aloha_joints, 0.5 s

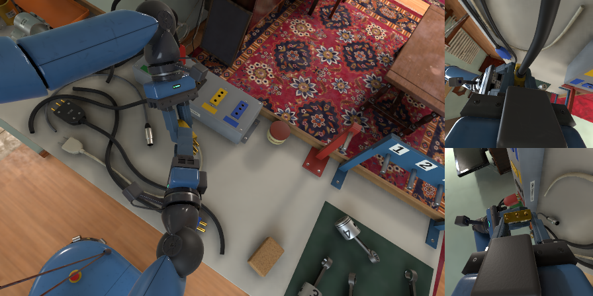R joints -9 -5 94 68 -31 28, 568 -27 998, 76 61 -21, -26 -1 -96, 49. L joints -9 46 36 40 -100 89, 584 -10 988, -38 -59 -72, 92 -29 -25, 22. Torso joints 790. Camera 392 -179 1485, 40 15 -90, 58 -80 13
[-0.160, 0.801, 0.634, 0.707, -1.751, 1.545, 0.23, -0.162, -0.087, 1.638, 1.182, -0.549, 0.484, 0.52, 0.790]

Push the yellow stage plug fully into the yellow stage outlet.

[-0.160, 0.801, 0.634, 0.706, -1.750, 1.545, 0.08, -0.163, -0.088, 1.642, 1.178, -0.549, 0.489, 0.74, 0.790]
